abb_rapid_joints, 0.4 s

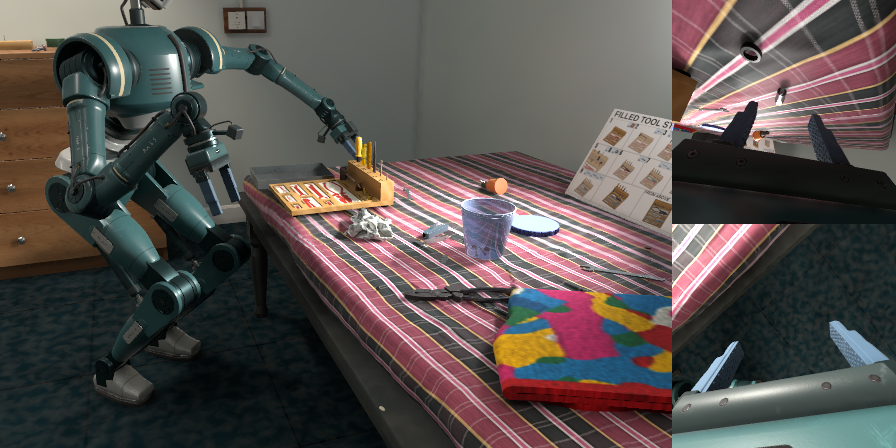R joints 21 31 -2 118 35 -114 4, 454 -316 178, 34 0 -94, 22 -97 8, 110. L joints 36 86 -76 63 165 -28 99, 424 657 64, 68 -7 -73, 11 99 0, 65. Torso joints 203. Base. Camera 1107 -1369 575, -34 88 -34, 93 36 0
T_ROB_R: MoveAbsJ [21.4,31.1,-2.0,118.5,34.7,-114.5,4.1], vmax, fine, tool0;
T_ROB_R: g_MoveTo 110.0;
T_ROB_L: MoveAbsJ [36.0,86.2,-75.8,63.4,164.6,-27.8,98.7], vmax, fine, tool0;
T_ROB_L: g_MoveTo 64.5;
Set_torso [203.3];
Set_base [0.0,0.0,0.0];

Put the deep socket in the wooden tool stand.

T_ROB_R: MoveAbsJ [21.5,31.1,-2.0,118.4,34.6,-114.5,4.1], vmax, fine, tool0;
T_ROB_L: MoveAbsJ [36.4,84.5,-75.7,62.0,163.2,-27.8,99.5], vmax, fine, tool0;
T_ROB_L: g_MoveTo 46.5;
Set_base [0.2,-0.2,0.0];
